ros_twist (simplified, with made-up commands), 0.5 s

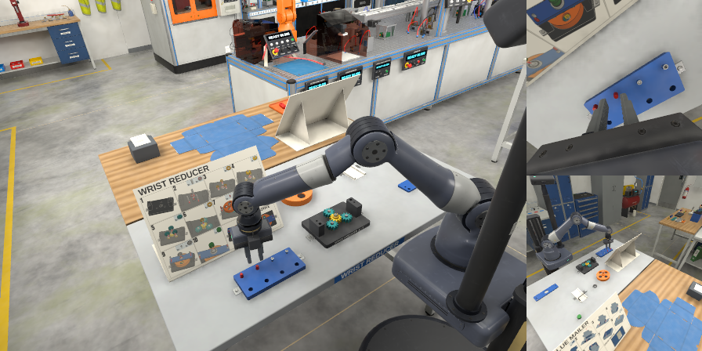R 365 519 63, 1 -1 -100, -26 -97 1, 24. Base. Camera -297 797 834, 74 -37 -56, -49 -87 -8

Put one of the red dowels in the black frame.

twist: {linear: {x: -0.010, y: -0.001, z: -0.066}, angular: {x: 0.00, y: 0.00, z: 0.00}}
gripper: {position: 0.024}
cmd_vel: {linear: {x: 0.000, y: 0.000}, angular: {z: 0.000}}
